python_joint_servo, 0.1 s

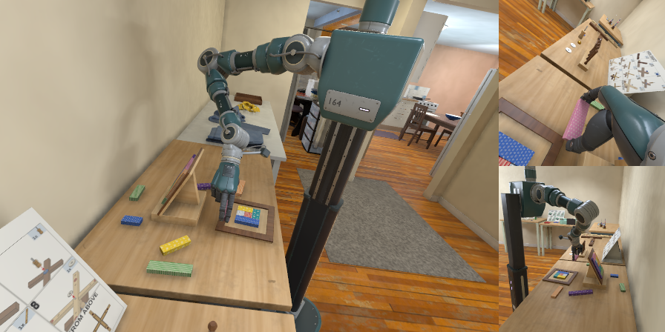R joints 4 79 -63 131 -1 -33 58, 283 -197 130, 0 -1 -100, 85 53 0, 85, tips 15 -2 124, 23 99 126, 6 98 125, -10 43 56, -22 42 51. Torso joints 905. Base. Camera 762 150 577, -76 -47 -44, -58 80 16
arm.servo_j([0.062, 1.376, -1.096, 2.287, -0.015, -0.571, 1.017])
arm.gripper.move(0.085)
arm.move_thumb(0.015, -0.002, 0.124)
arm.move_index(0.023, 0.099, 0.126)
arm.move_middle(0.006, 0.098, 0.125)
arm.move_ring(-0.010, 0.043, 0.056)
arm.move_little(-0.022, 0.042, 0.051)
torso.move(0.905)
base.move(0.000, 0.000, 0.000)

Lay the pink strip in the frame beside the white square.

arm.servo_j([-0.120, 1.426, -1.072, 2.260, -0.324, -0.513, 1.278])
arm.gripper.move(0.070)
arm.move_thumb(0.015, 0.012, 0.125)
arm.move_index(0.022, 0.093, 0.128)
arm.move_middle(0.006, 0.090, 0.125)
arm.move_ring(-0.010, 0.043, 0.055)
arm.move_little(-0.021, 0.042, 0.051)
